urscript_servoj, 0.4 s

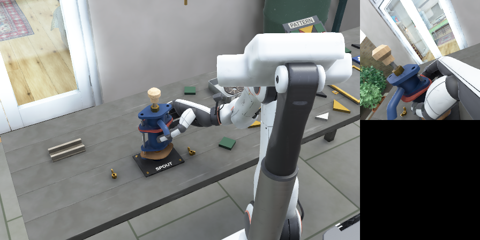R joints 25 16 127 67 83 -89, 567 72 128, -1 93 -36, 100 2 2, 50, tips 17 29 176, 30 99 178, 6 101 178, -18 99 173, -39 97 155. Torso joints 405. Base. Camera -329 465 944, 69 -37 -62, -48 -88 0
servoj([0.4430, 0.2772, 2.2129, 1.1625, 1.4404, -1.5489])
rq_move(162)
set_thumb([0.017, 0.029, 0.176])
set_index([0.030, 0.099, 0.178])
set_middle([0.006, 0.101, 0.178])
set_ring([-0.018, 0.099, 0.173])
set_little([-0.039, 0.097, 0.155])
set_torso([0.405])
set_base([0.000, 0.000, 0.0000])

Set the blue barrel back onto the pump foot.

servoj([0.4468, 0.2832, 2.2125, 1.1602, 1.4406, -1.5536])
rq_move(189)
set_thumb([0.025, 0.072, 0.163])
set_index([0.029, 0.076, 0.171])
set_middle([0.006, 0.087, 0.174])
set_ring([-0.017, 0.091, 0.172])
set_base([0.000, 0.000, -0.0002])
